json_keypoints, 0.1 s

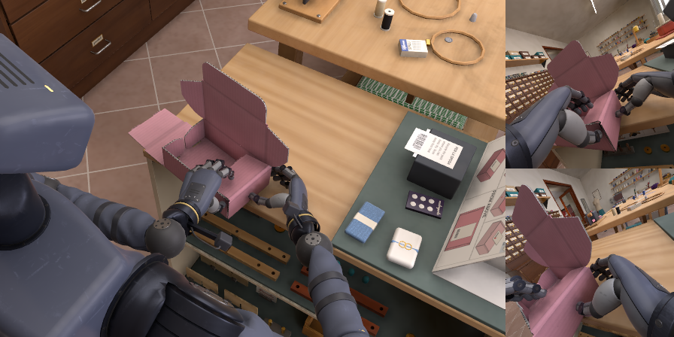R 536 -69 844, 8 92 -39, 99 -2 16, 61, tips 16 9 124, 21 86 126, 4 85 125, -13 85 121, -27 87 109. L 455 -17 876, 61 -1 -79, -77 -23 -59, 47, tips 15 -15 125, 21 -77 126, 4 -78 125, -13 -78 121, -28 -80 109. Base. Camera -100 -395 1800, 54 30 -78, 52 -86 3
{"right": {"points": [526.0, -179.0, 890.1, 495.8, -68.0, 837.2, 576.0, -69.8, 850.0], "thumb": [15.8, 9.0, 124.3], "index": [20.8, 85.8, 126.0], "middle": [3.8, 84.8, 125.1], "ring": [-12.8, 85.2, 121.5], "little": [-27.2, 87.2, 109.2]}, "left": {"points": [382.0, -15.7, 971.1, 429.0, -25.0, 856.1, 481.3, -9.8, 895.9], "thumb": [15.4, -15.1, 124.8], "index": [20.9, -77.4, 125.9], "middle": [3.8, -77.7, 125.3], "ring": [-12.5, -78.3, 121.3], "little": [-27.7, -80.2, 109.2]}, "base": [0.0, 0.0, 0.000]}

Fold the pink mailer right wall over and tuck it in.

{"right": {"points": [524.6, -177.4, 889.0, 495.7, -66.2, 836.5, 573.1, -68.0, 848.8], "thumb": [16.2, 8.4, 124.4], "index": [21.8, 77.8, 125.9], "middle": [3.9, 84.0, 125.1], "ring": [-12.8, 85.4, 121.5]}, "left": {"points": [409.3, -10.5, 976.1, 436.7, -23.5, 857.2, 481.1, -4.7, 876.7], "thumb": [20.4, -21.1, 123.8], "middle": [4.4, -77.5, 125.0], "ring": [-12.5, -78.4, 121.4], "little": [-27.8, -80.4, 109.1]}, "base": [0.0, 0.0, 0.001]}
